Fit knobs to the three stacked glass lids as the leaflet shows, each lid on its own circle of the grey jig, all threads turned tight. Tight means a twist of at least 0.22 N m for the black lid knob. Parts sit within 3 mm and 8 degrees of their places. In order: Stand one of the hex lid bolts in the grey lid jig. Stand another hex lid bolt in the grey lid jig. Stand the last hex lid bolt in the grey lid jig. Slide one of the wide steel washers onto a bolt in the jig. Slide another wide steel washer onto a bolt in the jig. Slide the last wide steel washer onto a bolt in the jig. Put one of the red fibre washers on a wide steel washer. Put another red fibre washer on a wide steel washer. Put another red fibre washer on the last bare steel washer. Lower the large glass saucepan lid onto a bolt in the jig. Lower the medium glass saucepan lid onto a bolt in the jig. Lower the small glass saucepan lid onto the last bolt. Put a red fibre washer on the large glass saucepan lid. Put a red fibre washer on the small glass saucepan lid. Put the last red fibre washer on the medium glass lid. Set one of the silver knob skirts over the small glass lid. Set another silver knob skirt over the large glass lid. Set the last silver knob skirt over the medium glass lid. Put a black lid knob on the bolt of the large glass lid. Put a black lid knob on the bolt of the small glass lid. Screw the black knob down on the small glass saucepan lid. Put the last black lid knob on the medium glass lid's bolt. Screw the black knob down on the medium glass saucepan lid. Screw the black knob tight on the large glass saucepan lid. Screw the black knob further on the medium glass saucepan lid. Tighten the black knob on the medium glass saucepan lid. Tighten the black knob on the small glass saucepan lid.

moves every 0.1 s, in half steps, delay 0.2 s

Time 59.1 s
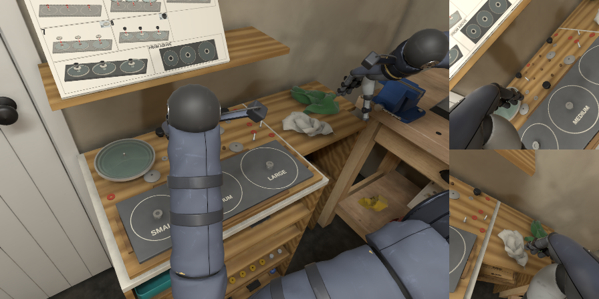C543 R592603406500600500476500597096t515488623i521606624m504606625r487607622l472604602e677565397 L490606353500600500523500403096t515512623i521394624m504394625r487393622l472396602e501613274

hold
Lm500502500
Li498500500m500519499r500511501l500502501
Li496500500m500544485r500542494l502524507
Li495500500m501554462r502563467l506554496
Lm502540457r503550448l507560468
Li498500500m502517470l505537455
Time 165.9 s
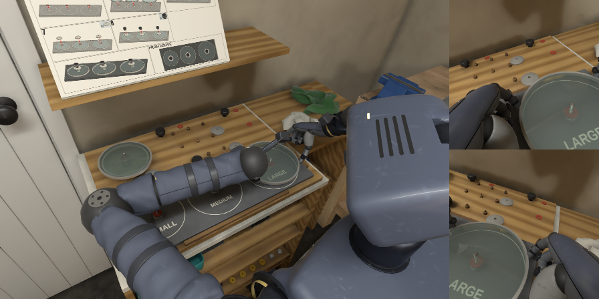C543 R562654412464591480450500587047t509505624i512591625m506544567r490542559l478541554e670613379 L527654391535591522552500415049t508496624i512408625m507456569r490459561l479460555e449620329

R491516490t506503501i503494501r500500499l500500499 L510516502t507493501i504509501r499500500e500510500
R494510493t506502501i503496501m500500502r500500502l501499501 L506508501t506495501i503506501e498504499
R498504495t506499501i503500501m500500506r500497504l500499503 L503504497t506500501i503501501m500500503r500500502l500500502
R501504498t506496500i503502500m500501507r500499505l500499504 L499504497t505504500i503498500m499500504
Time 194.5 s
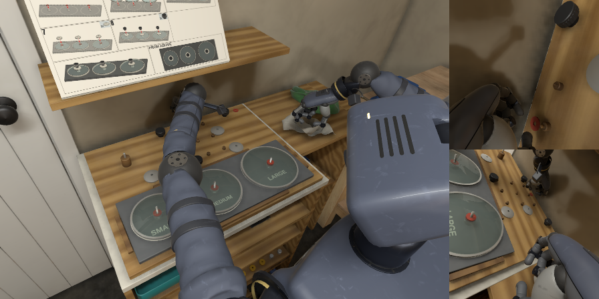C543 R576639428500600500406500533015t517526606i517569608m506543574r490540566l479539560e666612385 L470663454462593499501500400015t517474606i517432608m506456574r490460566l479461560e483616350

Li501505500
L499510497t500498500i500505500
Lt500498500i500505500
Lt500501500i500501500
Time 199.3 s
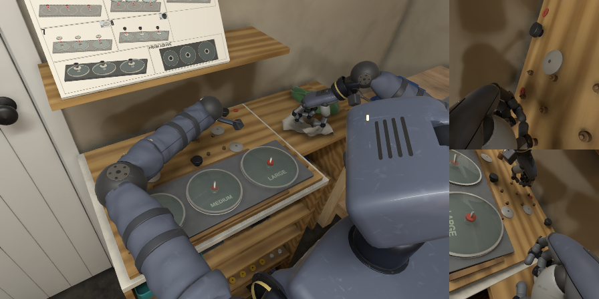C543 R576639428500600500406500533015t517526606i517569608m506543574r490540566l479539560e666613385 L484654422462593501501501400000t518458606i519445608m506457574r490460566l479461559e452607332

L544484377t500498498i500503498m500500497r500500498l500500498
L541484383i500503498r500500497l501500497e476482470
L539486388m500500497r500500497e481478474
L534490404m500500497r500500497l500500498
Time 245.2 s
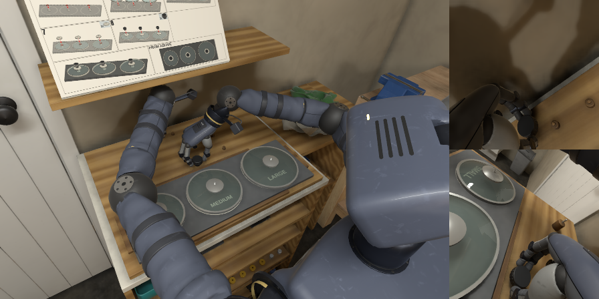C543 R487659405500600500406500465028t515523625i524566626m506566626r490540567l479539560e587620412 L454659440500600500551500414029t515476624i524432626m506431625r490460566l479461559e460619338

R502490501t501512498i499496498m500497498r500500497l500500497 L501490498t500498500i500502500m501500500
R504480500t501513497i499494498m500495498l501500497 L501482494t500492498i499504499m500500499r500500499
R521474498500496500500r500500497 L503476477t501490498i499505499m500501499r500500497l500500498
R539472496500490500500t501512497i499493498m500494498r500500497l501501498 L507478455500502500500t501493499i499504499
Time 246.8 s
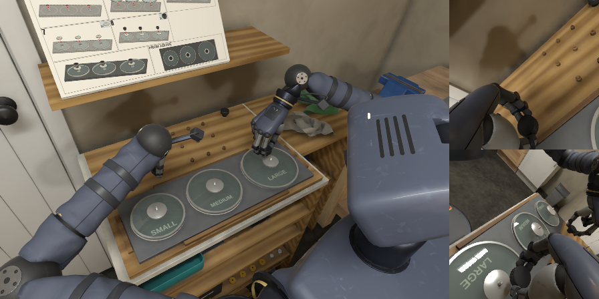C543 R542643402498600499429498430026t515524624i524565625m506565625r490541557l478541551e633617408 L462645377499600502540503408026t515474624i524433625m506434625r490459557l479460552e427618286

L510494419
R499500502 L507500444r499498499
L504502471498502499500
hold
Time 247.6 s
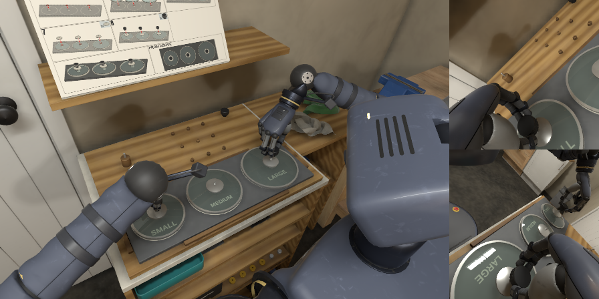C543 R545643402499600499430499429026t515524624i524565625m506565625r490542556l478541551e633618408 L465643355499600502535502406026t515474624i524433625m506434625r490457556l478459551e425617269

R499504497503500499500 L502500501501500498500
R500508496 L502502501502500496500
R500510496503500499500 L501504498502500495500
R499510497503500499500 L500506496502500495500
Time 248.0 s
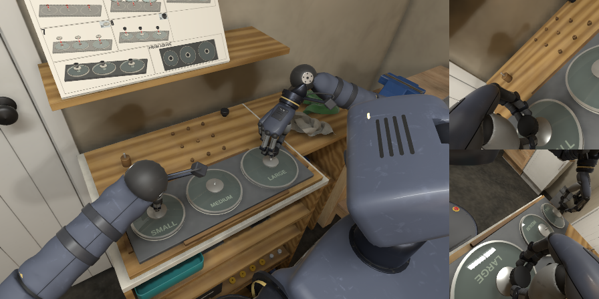C543 R545643402499600499430499429026t515524624i524565625m506565625r490542556l478541551e633618408 L465643355500600502535502406026t515474624i524433625m506434625r490457556l478459551e425617269

R496510498 L499506497502500496500
R498510499 L498508499
R500508500 L497508501
R500506500 L499510502
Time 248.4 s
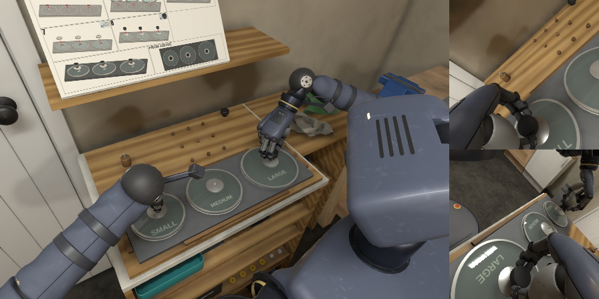C543 R544646401500600501430501429026t515524624i524565625m506565625r490542556l478541551e633618408 L465644354503600503535502406026t515474624i524433625m506434625r490457556l478459551e425618266

R500502500 L500510500
L500498500
hold
hold
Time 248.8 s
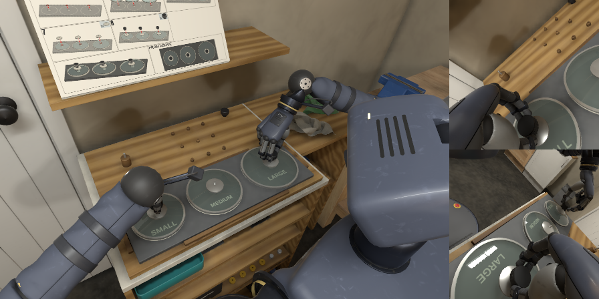C543 R544647401500600501430501429026t515524624i524565625m506565625r490542556l478541551e633619408 L465646354503600503535502406026t515474624i524433625m506434625r490457556l478459551e425618266

hold
hold
hold
R500500500500542500500 L500492500
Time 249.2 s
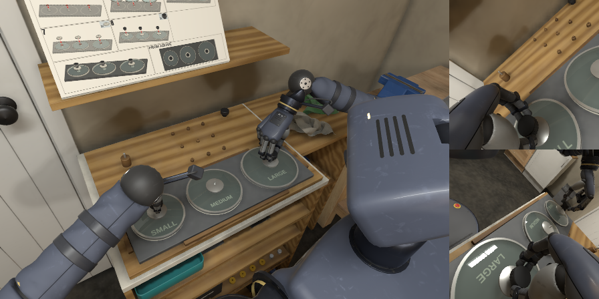C543 R544647401500600501430501429026t515524624i524565625m506565625r490542556l478541551e633619408 L465645354503600503535502406026t515474624i524433625m506434625r490457556l478459551e425618266

R500500500500584500500 L501484498
R502500501500600500500 L501486498
R499500502500602500500
R499500502502600501500
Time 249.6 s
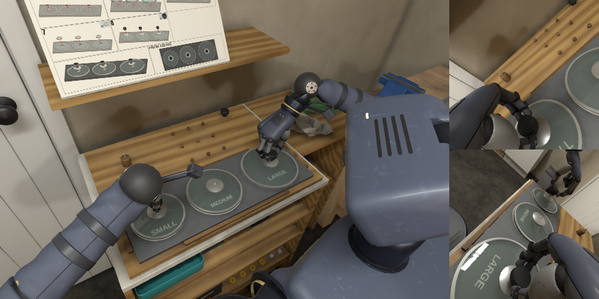C543 R544647401501600501408501461026t515524624i524565625m506565625r490542556l478541551e642617404 L465643354503600503535502406026t515474624i524433625m506434625r490457556l478459551e425617267

R499500502502598501500 L500500500
R500500500500600500500e487482510
R500500500500602500500
R501500503500602500500
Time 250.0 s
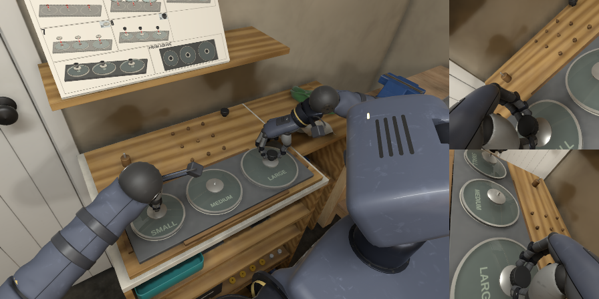C543 R544647402502600500405501532026t515524624i524565625m506565625r490542556l478541551e644614403 L465643354503600503535502406026t515474624i524433625m506434625r490457556l478459551e425617267

R501500503500604500500
R500500500500604500500e398482538
R500500500501598498500t502510498i499495499m500495498r500501500e397454529
R500500500502566496500t501504500i500498500m500498500e434448516
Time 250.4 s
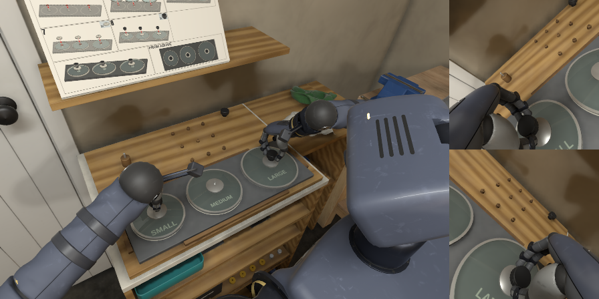C543 R544647402500600499454501589026t515524624i524565625m506565625r490542556l478541551e628611410 L465643354503600503535502406026t515474624i524433625m506434625r490457556l478459551e425617267

R500498500502528496500t500499500i500501500m500501500r500499500
Rt500498500i500502500m500502500r500499500
Rt501497500i500503500m500503500
Rt501496500i500504500m500504500
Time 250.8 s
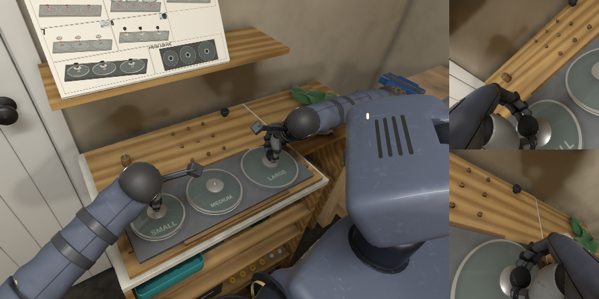C543 R544647402500600500491500600029t514522625i524566626m506567626r490542556l478541551e619605412 L465643354503600503535502406026t515474624i524433625m506434625r490457556l478459551e425617267

hold
Rt500501500i500504500m500504500r500499504l500499501
Rl501498505
Rr500499507l500499504 L502504501501500498500
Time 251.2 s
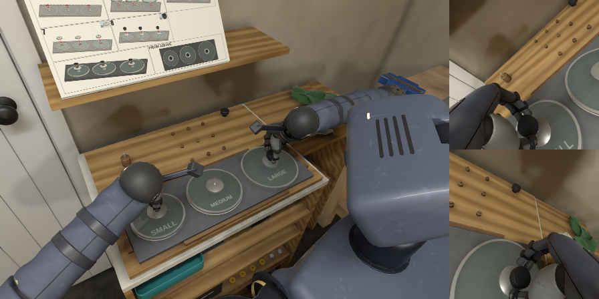C543 R544647402501600500491501600037t515518625i524570626m506571626r490541556l478541551e619604412 L465643354503600503535502406026t515474624i524433625m506434625r490457556l478459551e425617267

Rl500499503 L503508499
Rr500500504l500500502 L501510498499500497500t500489497i500506498m499505498l500499500
Rr500500502 L497510501
Rr500500502l501500502 L497510501
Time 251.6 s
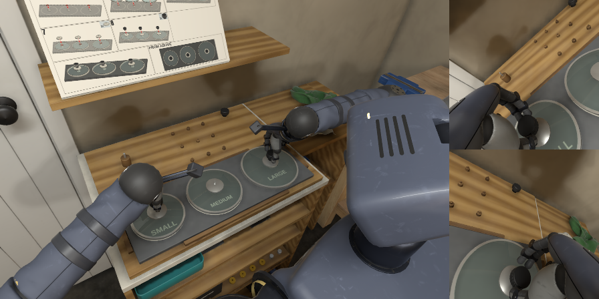C543 R544647402501600499491501600037t515521625i524572626m506573626r490540564l478539556e619604412 L465644354504600503535502406026t515474624i524433625m506434625r490457556l478459551e425618266

L500510500
Rl500500502 L502508501
hold
Rl500500501 L500500500
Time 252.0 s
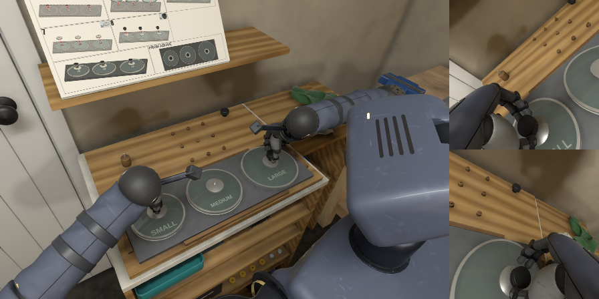C543 R544647402501600499491501600037t515521625i524572626m506573626r490540566l479539558e619604412 L465646354505600503535501406026t514474624i524434625m505434625r490457556l478458551e425619266

hold
hold
hold
R501502498499456502500e552492486 L500500500500540500500
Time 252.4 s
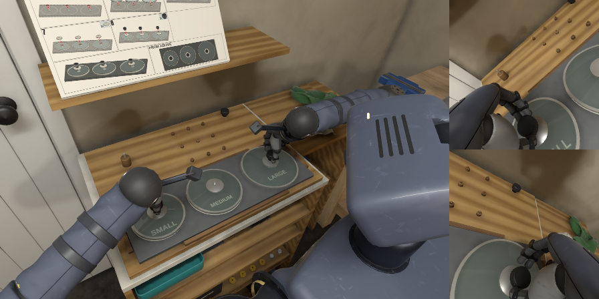C543 R544647402501600499491501600037t515521625i524572626m506573626r490540566l478539559e619604412 L465647354505600503535501406026t514474624i524434625m505434625r490457556l478458551e425619266

R501502498499414502500 L500500500500582500500
R505498498500396500500 L501498498500598500500t502489498i499506499
R503500499500396500500 L500500500501600498500
R499500502501400503500 L498500504501602498500
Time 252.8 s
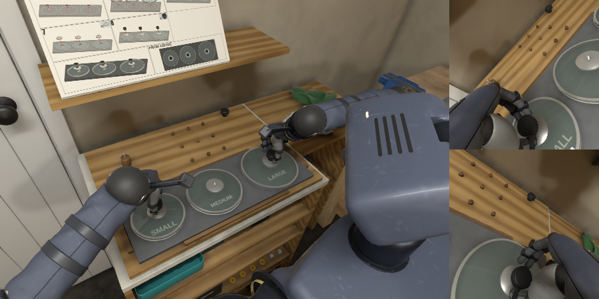C543 R544647402501600499453501588037t515521625i524572626m506573626r490540566l478539559e634606407 L465647354505600500498500400026t515474624i524433625m505434625r490457556l478458551e426619260

R499498502500404504500e563512467 L498500504501602498500
R502498501499408502500 L499500502501604498500
R502498501499412502500 L500500500500604500500t499490498m501504499
R499500502499412502500 L501500503500604500500e505510592
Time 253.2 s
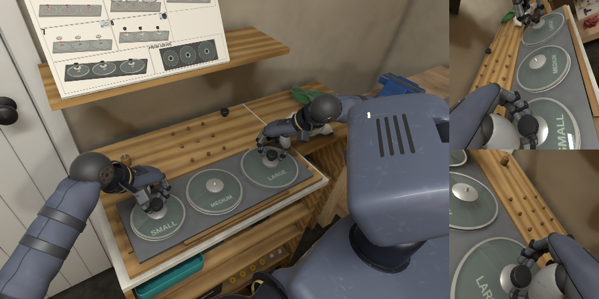C543 R545647402501600500406501535037t515521625i524572626m506573626r490540566l478539559e647609401 L465647355505600497431501428026t516474624i524433625m505434624r490457556l478458551e426623270

R500502500499410502500 L501500503500602500500t499491498i499506499m500503499
R500500500497402501500 L500500500500570500500t500496499i500502499m500501499
R500500500497394501500 L500500500500530500500t501500500i500499500m499500500
R499500497499390502500e423510536 Lt500502500i500498500m500498500
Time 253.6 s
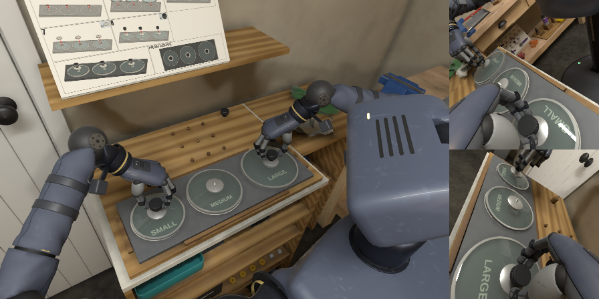C543 R545647402501600501405501470037t515521625i524572626m506573626r490540566l478539559e642612404 L465647355502600494400502493026t516475624i524433626m506434625r490457556l478458551e427625288

R499500497500392500500 Lt500503500i500497500m500497500
R500500500500426500500 Lt500503500i500496500m500496500
R500502500500468500500
Lt499501500m500498500r500501502l500500503
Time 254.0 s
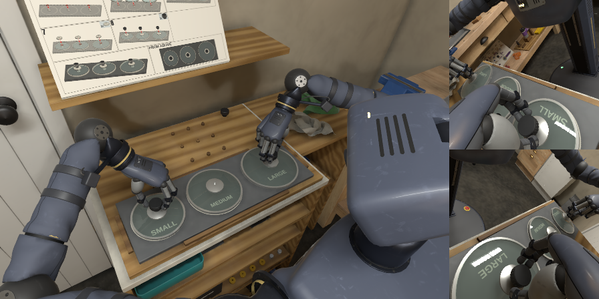C543 R544647402500600500453499412037t515521625i524572626m506573626r490540566l478539559e627614410 L465647355502600494400502499032t516477624i524430625m505431625r490457556l478458551e428624288

Lr500502506l500501504
Lm501499501r500501504l501503506
Lr500501506l501502503
R500498500 L500500500500498500500i499500500r500501505l500500502
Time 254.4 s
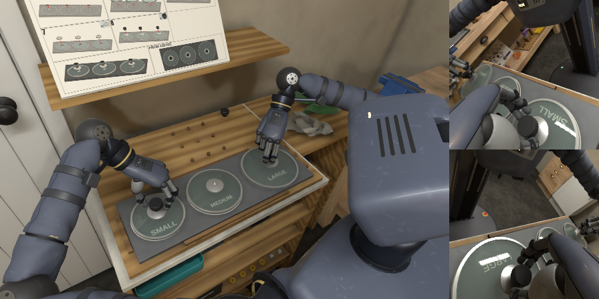C543 R545647402499600500459499409037t515521625i524572626m506573626r490540566l478539559e626614410 L465647355502600494400502499035t515479624i524428626m505429625r490459560l478459554e428624288

R500486500 L500500500502464501500r500502503l500500502
R500474500t500499500i500502500m500501500 L500500500501422503500r500500502
R497472503501504498500t500496500i500505500m500504500 L497500497501400503500r500500501
R492478512501510498500 L500500496504396502500l501500501
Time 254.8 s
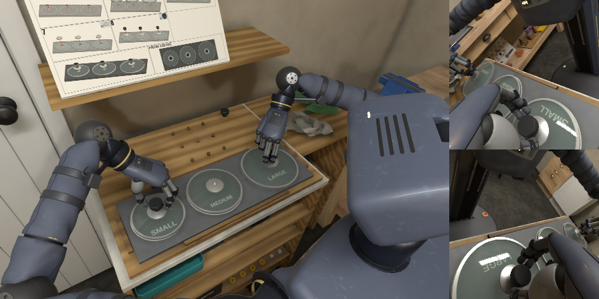C543 R545646402500600500459500409037t515521625i524572626m506573626r490540566l478539559e626613411 L465647355502600495402501481036t515479624i523428626m506428626r490460565l478460558e426624281

R488488527500518500500e502488501 L501500498504402502500e498478411
R483496538500526500500 L502498501502408501500
R478504549500534500500 L502498501502414501500l500501501
R474508554500538500500 L501500498502416501500
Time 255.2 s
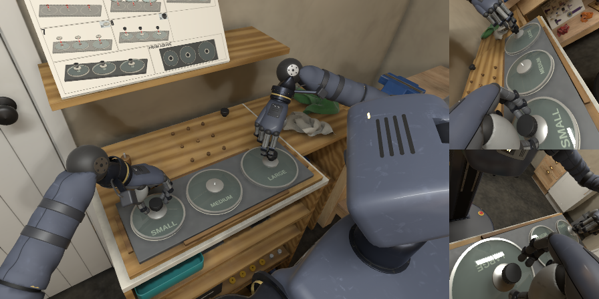C543 R542642406500600500450500413045t515517625i524577626m506577626r490540566l478539559e625611411 L465647355503600498440500420036t515479624i523428626m506428626r490460566l479460559e426620264

R475510550500536500500 L501502498501414503500
R479512543502532501500 L500500500501410503500
R481520538502528501500 L502500501499404502500
R484530537502526501500 L502500501499398502500
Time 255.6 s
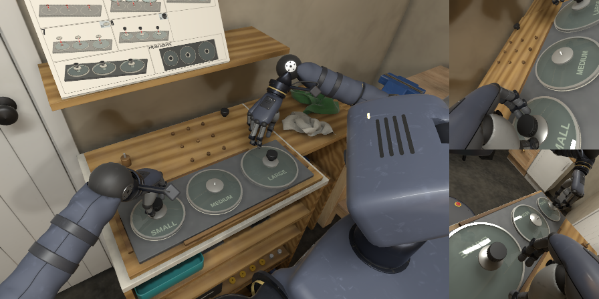C543 R537643416501600499429500429045t515517625i524577626m506577626r490540566l478539559e624611411 L465647354502600500499500400036t515479624i523428626m506428626r490460566l478461560e426619262

R480534544500530500500e497504501 L501500503497394501500e501492612
R473532556500538500500e493502501 L501500503497394503500m500499500e505466621
R465524568502548501500e485500504 L500500500497426503500e508460585
R461520579502558501500e481502504 L500498500498468504500
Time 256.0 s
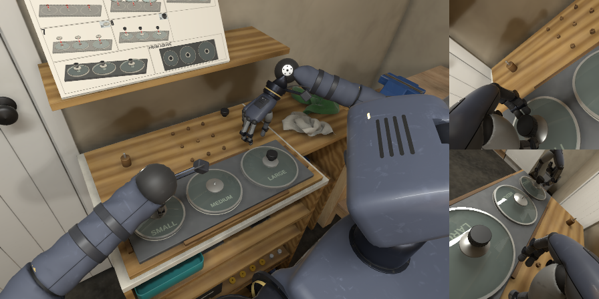C543 R533649426501600499415500447045t515517625i524577626m506577626r490540566l478539559e622613412 L465647355502600501567500426036t515479624i523428626m506428626r490460566l478461560e426616283

R456510588502564501500e472492505
R451504594502568501500
R451498596502568501500
R455498592502566501500
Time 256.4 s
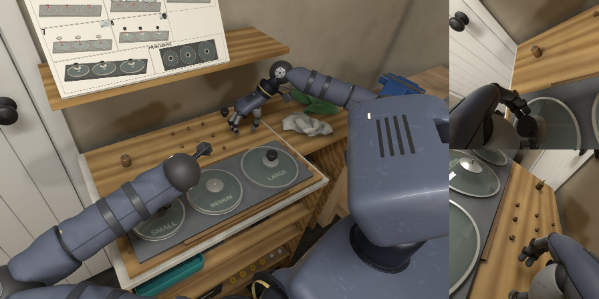C543 R525653443501600499401500487045t515517625i524577626m506577626r490540566l478539559e616612413 L465647355500600501583501444036t515479624i523428626m506427626r490460566l478461560e427613287

R460498581502558501500
R465498570502552501500
R469498559502544501500e452484499
R476498549503536499500e455484498
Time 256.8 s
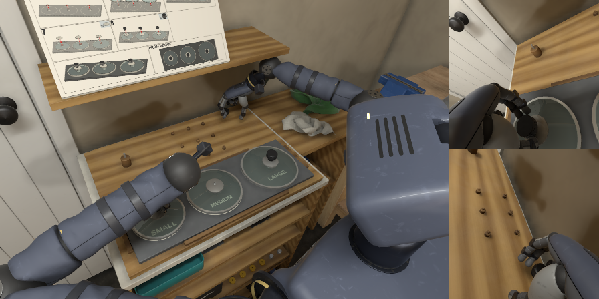C543 R516653462500600499405501532045t515517625i524577626m506577626r490540566l478539559e604610414 L465647355500600500583501444036t515479624i523428626m506427626r490460566l478461560e427613287

R482500536503526499500e461490498
R487502525502518501500
R493500515502510501500
hold
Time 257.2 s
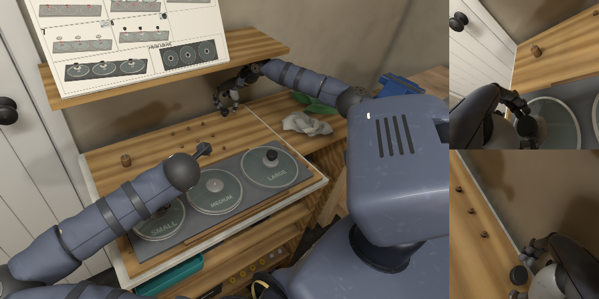C543 R511653471500600499416501554045t515517625i524577626m506577626r490540566l478539559e596607413 L465647355500600500583501444036t515479624i523428626m506427626r490460566l478461560e427613287

hold
hold
R500514500 Lt500495500i500505500m500506500e499494497
R499526502t500506500i500495500m500495500 L500500500500502500500e499486493
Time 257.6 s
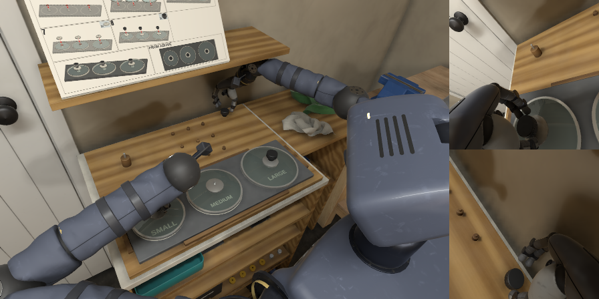C543 R510653473500600500417500556045t515517625i524577626m506577626r490540566l478539559e595607413 L465647355500600500583500444036t515479624i523428626m506427626r490460566l478461560e427613287

R499528502t500507500i500494500m500494500 Lt500495500i500506500m500506500e499482493
R500520500i500494500m500494500 L500500500500506500500t500501500i500506500m500506500e499482488
Rt500505500i500494500m500494500 L500500500498542499500t500497499i500502499m500502499e492488448
R501502498500502500500t500505500i500494500m500494500 L501502498498584499500t500491498i500502499m500503498r500500499l501500498
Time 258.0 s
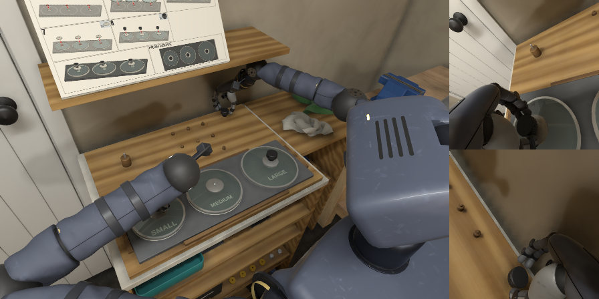C543 R510658473500600500417500556035t515522625i524572626m506572626r490540566l478539559e595610413 L465647355500600500582500443028t515476625i523433626m506433626r490460566l478461560e426610286

Rt500505500i500494500m500494500 L500500496501604498500t500486497i500503499m500503498r500500497
Rt500501499i499498499m500498499 L499500497503606499500t500487497i499505499l501499497
Rt500506498i499498499m500497498r500500499 L500500500503600499500i499507498m500506498r500500497
Rt501512497i499496499m500496498r500500497l501500498 L501500503500592500500r500500497l501499497
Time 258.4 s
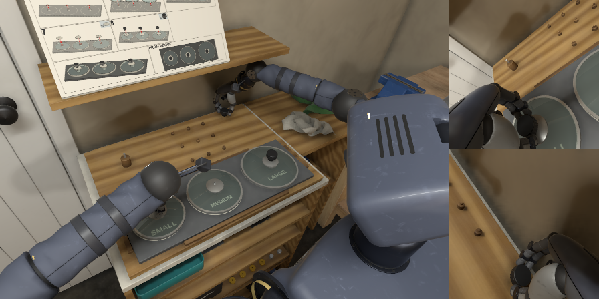C543 R510659473500600500418500557027t515525625i524567626m506567626r490540566l478539559e595610413 L465647354500600499536499407026t516474624i524432626m506433625r490460564l479461558e425612266

R502494501504500506500t501514497i499495499m500494498 L499500502501588498500
R503486499508498512500i499494499r500500497l501500497 L500498500503584499500i499506499r500500497l500500498
R504482495512498518500r500500497 L500498500503584499500l500500498
R504482486516494523500r500500497l501500498 L502500501500588500500r500499497l500500498
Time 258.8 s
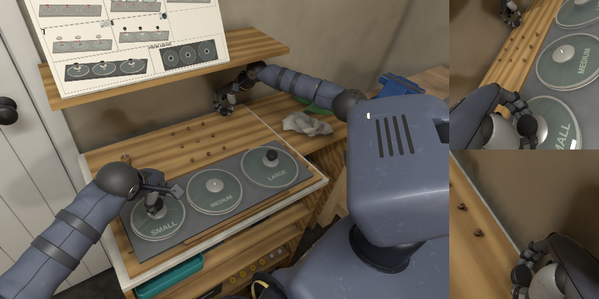C543 R510658473497600502418497557026t515526624i524567626m507567626r490540563l479539557e599610414 L465647355500600499470499405026t516474624i524433625m506434625r490460561l479460555e426614261

R502484466512486518500r500500497l500500498 L502500501500596500500
R497486442505476513500 L500500500500602500500r500499498l500499498e497510571
R495488419502466505500r500501497l500500498e538502497 L500500500500606500500
R492488400499458502500e533498495 L500500500500602500500t500491498i500505499m500504499r500499499
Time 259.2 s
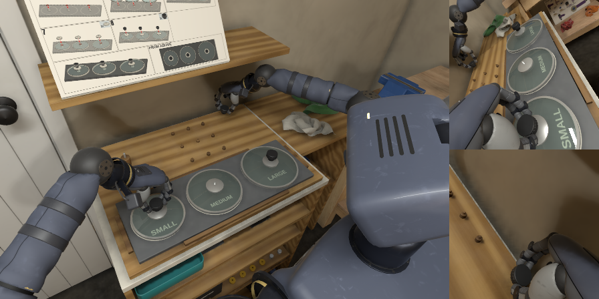C543 R510654468484598510415481549026t515526624i524567626m507567626r490540560l479540555e610611413 L465647355500600500417500444026t516474624i523433626m506434625r490459558l479460553e425617272

R492484391499454502500r500501498l500501498 L502500501500566500500t500497500i500502500m500501500r500500501l500500501
R491486387500452500500 Lt500501500i500499500m500499500l500501501
R490482384498450499500 L501500498499504502500t499502500i499498500m500498500
R491484382498450499500r500501499l500501499 L499500497t499503500i500496500m500496500
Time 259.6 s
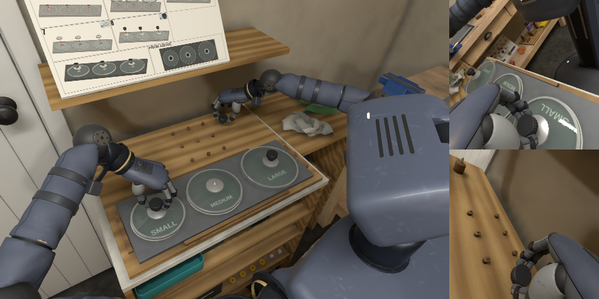C543 R508651447479598505405478521026t515526624i524567626m507567626r490541557l479540552e616612413 L465647355501600500400501499027t517475625i524433626m506434626r490459557l478459552e426618284

R490486384498450499500 Lt500503500i500496500m500496500
R490486386498452499500e488500503 Lt500502500
R488484385499452493500r499502499 Lm500498500r500500502l501501502
R489484383501450487500 Lt499500500r500501504l501502503
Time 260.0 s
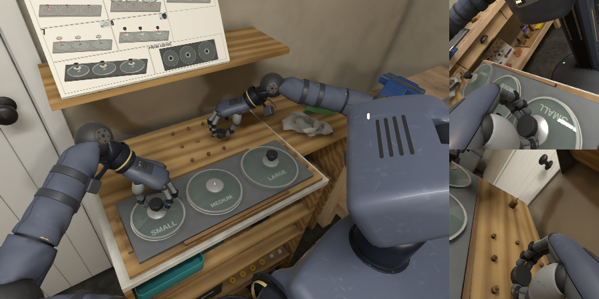C543 R506648422479598498403479486026t515526624i524567626m507567626r490541556l478541551e616613413 L465647355500600500400500499035t516478625i523428626m506429626r490459558l478460552e426617284

R487482382505450485500 Lm500499500l501501505
R487484387507452485500e436474502
R488486394508456486500 Lr500500502
R490488404508460488500 Lr500500502l500500502
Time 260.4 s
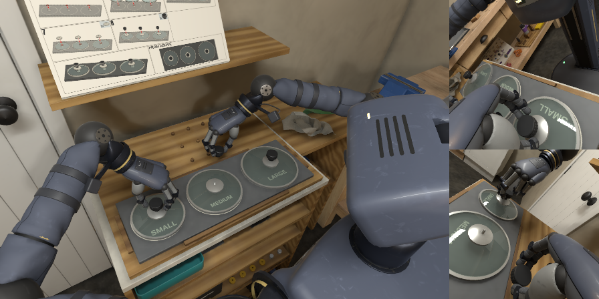C543 R504645400487599494411486457026t515526624i524567626m507567626r490543556l478541551e609612414 L465647355500600500400500499036t515479624i523428626m506428626r490460561l479462556e426617284

R493494422506468492500 Lr500500502
R495500447505478494500 Lr500500502
R499502473 Lr500500502
hold
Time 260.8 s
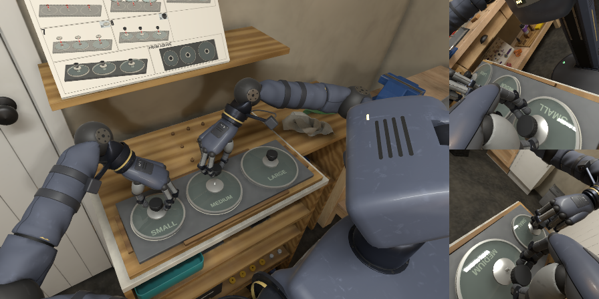C543 R502643378498600498428497431026t515526624i524567626m507567626r490543556l478541551e594607413 L465647355500600500400500499036t515479625i523428626m506428626r490460564l479462559e426618284

R500500500498500499500
hold
hold
R500500500
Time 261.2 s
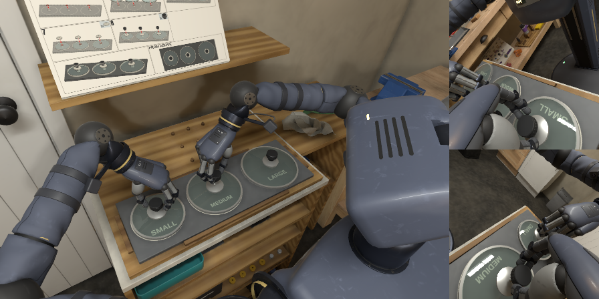C543 R502643376499600499430498429026t515526624i524567626m507567626r490543556l478541551e593607413 L465647355500600500400500499036t515479625i523428626m506428626r490460566l479462559e426618284

R502504501
R503510499
R501512498501500498500
R498510499
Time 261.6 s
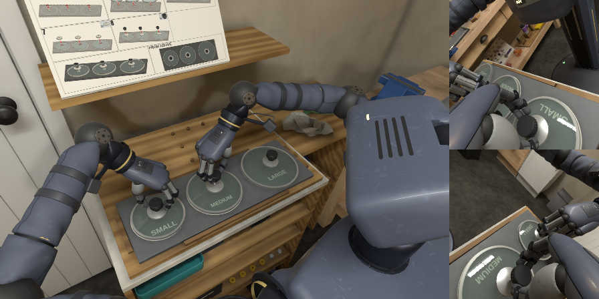C543 R502643376499600499430498429026t515526624i524567626m507567626r490543556l478541551e593607413 L465647355500600500400500499036t515479625i523428626m506428626r490460566l479462559e426618284

R496508498
R498510499
R500510500
R500508500
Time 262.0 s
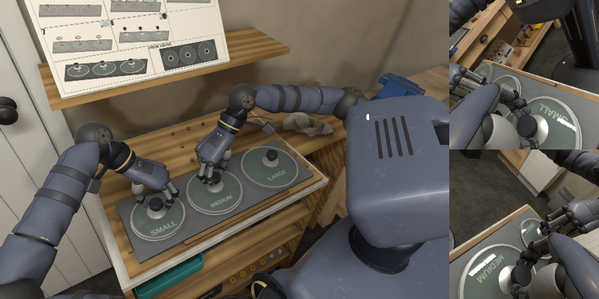C543 R501646376500600499430499429026t515526624i524566626m507567626r490543556l478541551e593608413 L465647355500600500400500499036t515479625i523428626m506428626r490460566l479462559e426618284

R500502500
hold
hold
R500502500500536500500e523480502
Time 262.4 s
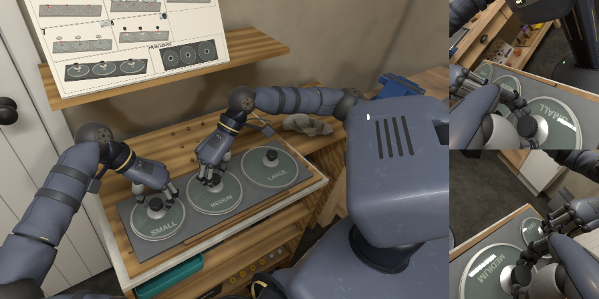C543 R502647376500600499430499429026t515526624i524566626m507567626r490543556l478541551e593609413 L465647355500600500400500499036t515479625i523428626m506428626r490460566l479462559e426618284

R500502500500572500500e544446500
R503502499499584502500
R501502498499582502500
R500502500500580500500e506436487
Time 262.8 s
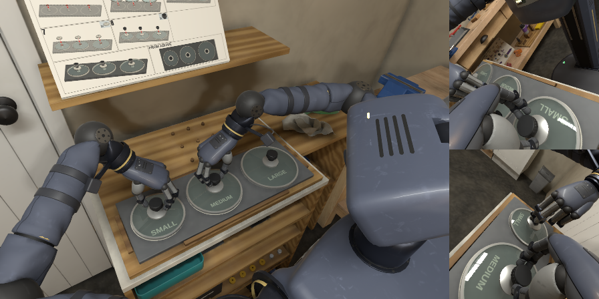C543 R502647376499600499407499462026t514526624i524566626m507567626r490543556l478541551e599600413 L465647355500600500400500499036t515479625i523428626m506428626r490460566l479462559e426617284

R500502500500580500500
R500502500500580500500e472448483
R500502500500584500500
R500502500500594500500
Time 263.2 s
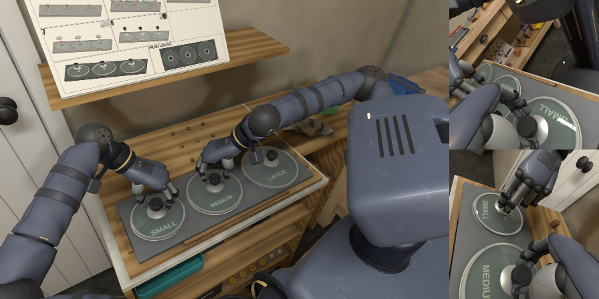C543 R502647376499600499402499520026t514526624i524566626m507567626r490543556l478541551e597588410 L465647355500600500400500499036t515479625i523428626m506428626r490460566l479462559e426617284

R498502499500602500500e415460469
R498502499501604498500 L500500500
R500502500501604498500
R500502500501602498500e406480451
